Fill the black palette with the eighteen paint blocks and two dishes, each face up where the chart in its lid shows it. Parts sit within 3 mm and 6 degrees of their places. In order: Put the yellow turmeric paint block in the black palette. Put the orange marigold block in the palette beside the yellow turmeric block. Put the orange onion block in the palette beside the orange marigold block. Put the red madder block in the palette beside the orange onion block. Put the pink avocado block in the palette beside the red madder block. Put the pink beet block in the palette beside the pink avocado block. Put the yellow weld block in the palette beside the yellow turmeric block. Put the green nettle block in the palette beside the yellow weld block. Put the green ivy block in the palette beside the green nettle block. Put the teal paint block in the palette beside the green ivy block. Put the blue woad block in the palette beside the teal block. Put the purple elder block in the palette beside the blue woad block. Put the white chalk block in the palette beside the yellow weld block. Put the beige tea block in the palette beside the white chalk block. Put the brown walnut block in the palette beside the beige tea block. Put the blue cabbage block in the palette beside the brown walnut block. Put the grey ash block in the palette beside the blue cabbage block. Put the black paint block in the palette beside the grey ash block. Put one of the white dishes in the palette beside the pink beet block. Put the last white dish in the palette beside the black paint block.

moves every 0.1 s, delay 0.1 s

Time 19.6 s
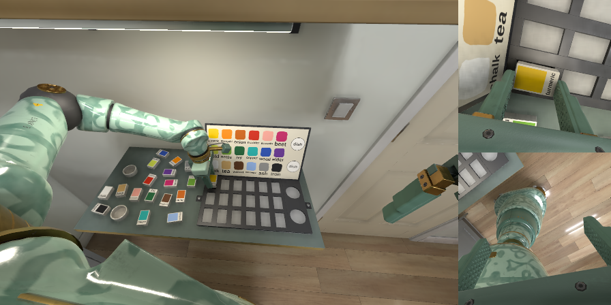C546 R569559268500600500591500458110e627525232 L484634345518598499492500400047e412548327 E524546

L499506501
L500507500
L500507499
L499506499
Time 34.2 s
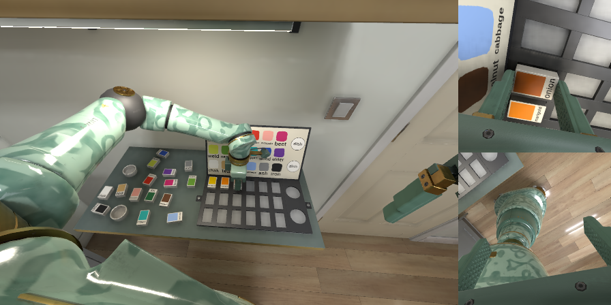C546 R569559268500600500591500458110e627525232 L509635343501600500493500400047e442553334 E524546

L500505499
L500504499
hold
hold
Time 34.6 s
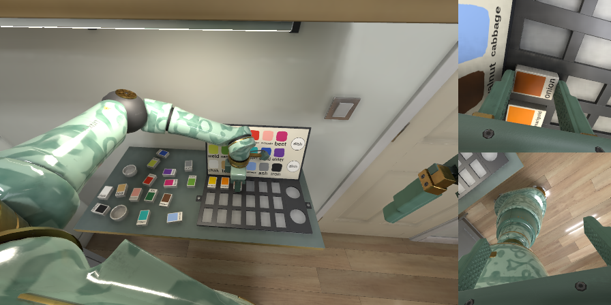C546 R569559268500600500591500458110e627525232 L509638343501600500493500400047e443554333 E524546

L500500500500500500510
L500500500500500500505
hold
hold
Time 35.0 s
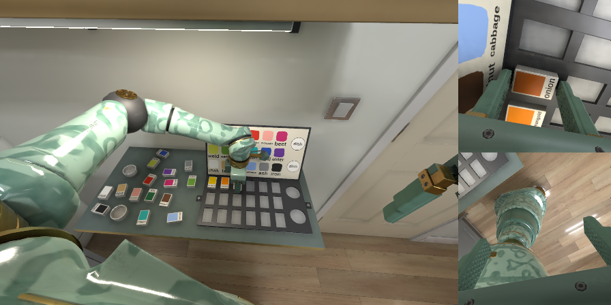C546 R569559268500600500591500458110e627525232 L509638343500600500493500400052e443554333 E524546

L500499500
L500493499
L498485499500501500500
L491477500500506500500e490481502
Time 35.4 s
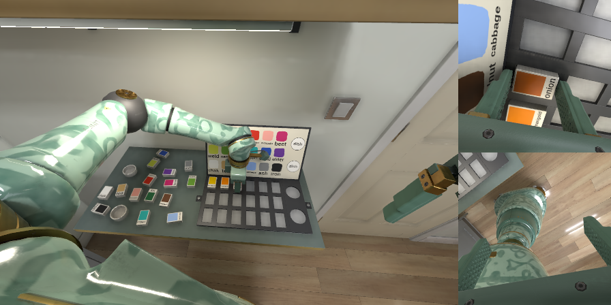C546 R569559268500600500591500458110e627525232 L509637343501600500493500400052e442554333 E524546

L481475502500514500489
L465481502500524500500
L451490503499532501500
L439496503499536501500
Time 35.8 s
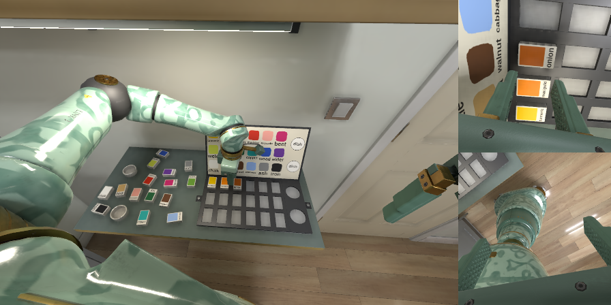C546 R569559268500600500591500458110e626525232 L501628343501600501473501404041e434546334 E524546

L433498504500538500500
L432499504500539500500
L431500504500539501500
L431500504500539501500
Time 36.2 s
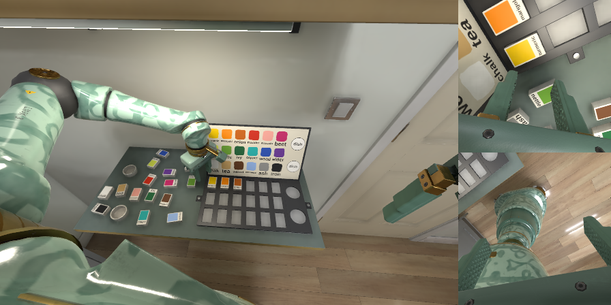C546 R569559268500600500591500458110e627525232 L474627345501600500427501432041e411541327 E524546

L431500504500539501500e450502463
L432500505500539501500e455506461
L433502505500538501500
L443507504500535501500
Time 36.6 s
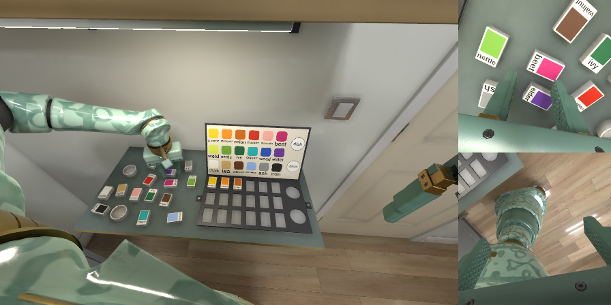C546 R569559268500600500591500458110e627525232 L445627348500600500402500482041e390541312 E524546

L454511503500531501500
L471511502500521501500
L484509502500511501500
L494505501500505500500
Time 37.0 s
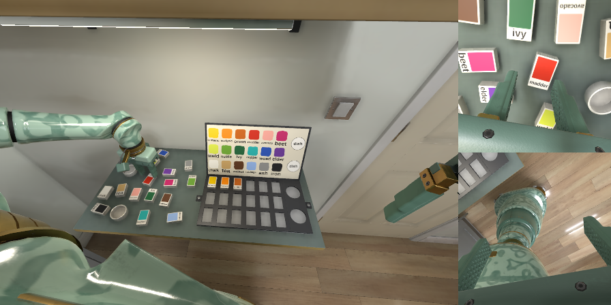C546 R569559268500600500591500458110e627524232 L425630349500600500403500525041e381543302 E524546

hold
hold
hold
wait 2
L501500500
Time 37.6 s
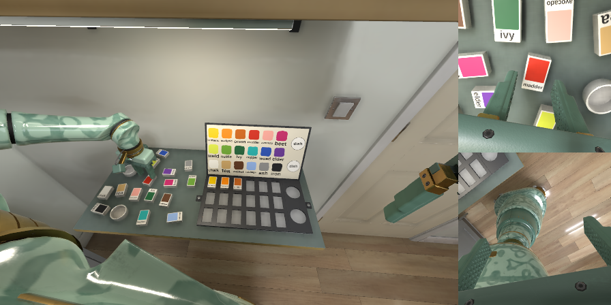C546 R569559268500600500591500458110e627524232 L424632349500600500404500529041e381543302 E524546

hold
hold
hold
L499506500500499500500
L499513500
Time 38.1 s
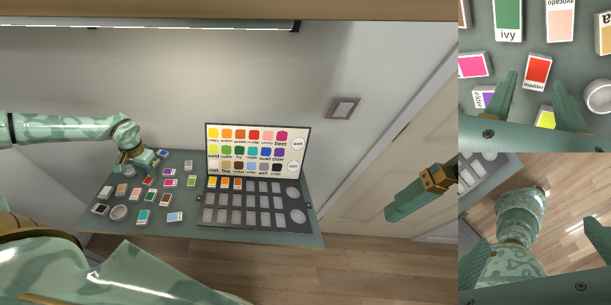C546 R569559268500600500591500458110e627524232 L424632349500600500404500529041e381543302 E524546

L499516500
L499514500
L499509499
L500505499
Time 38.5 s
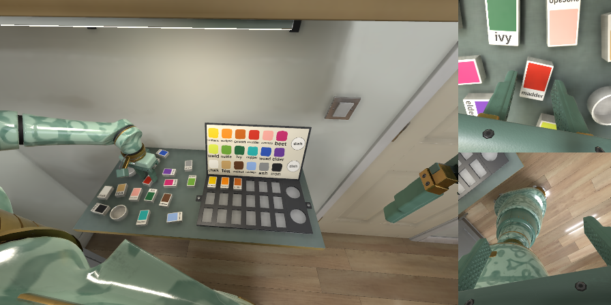C546 R569559268500600500591500458110e627524232 L424638350500600500404500528041e383544304 E524546

hold
hold
L500499500500499500460
hold
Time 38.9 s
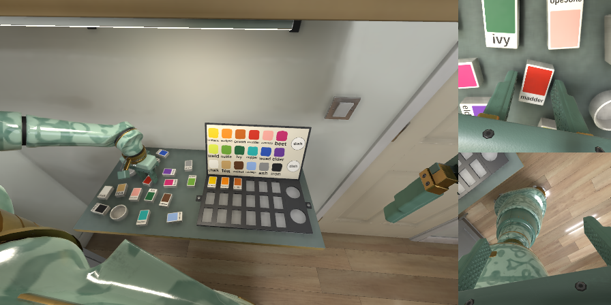C546 R569559268500600500591500458110e627524232 L424639349500600500404500528041e383544305 E524546

hold
hold
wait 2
L500493500
L500485500500501500500
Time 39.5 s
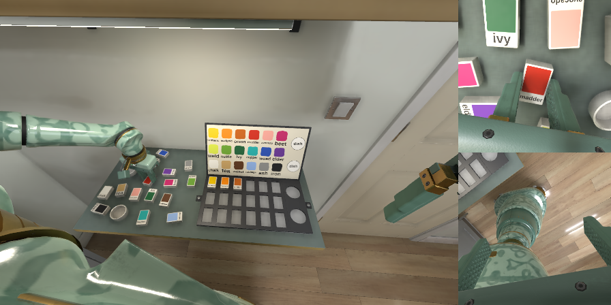C546 R569559268500600500591500458110e627524232 L424639350500600500404500527029e383544305 E524546

L504476500500505500500
L510473499500511501500
L523478498500523501500
L536486498500536500500
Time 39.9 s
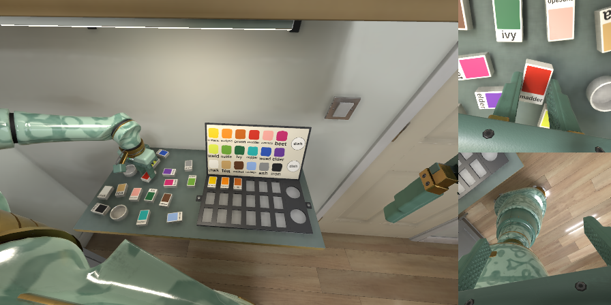C546 R569559268500600500591500458110e627524232 L426630349500600500406500535029e381543302 E524546

L549493497499545500500
L558497496499550499500
L562499495500550499500
L563500495500551499500
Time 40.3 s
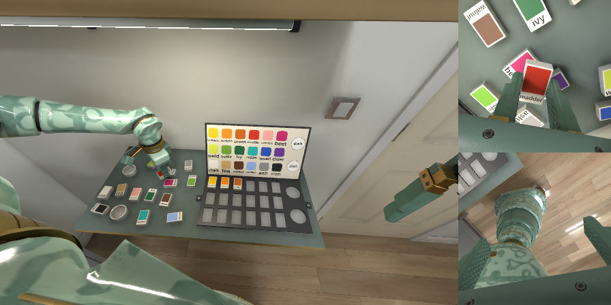C546 R569559268500600500591499458110e627524232 L445626348499600500444500583029e390541312 E524546

L563500495500551499500
L563500495500551499500
L562500495500550499500
L562499495500550499500
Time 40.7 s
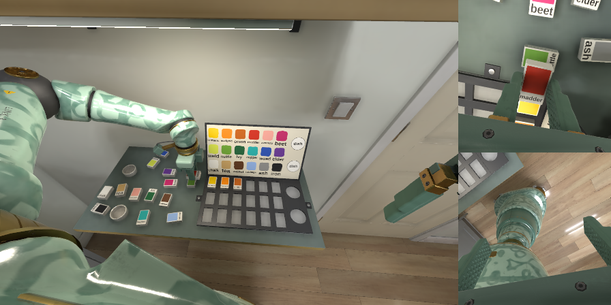C546 R569559268500600500591499458110e627524232 L472627346499600501516500599029e410540326 E524546

L562499496500550499500
L562500496500551499500
L560500496500551499500
L557500496500550499500
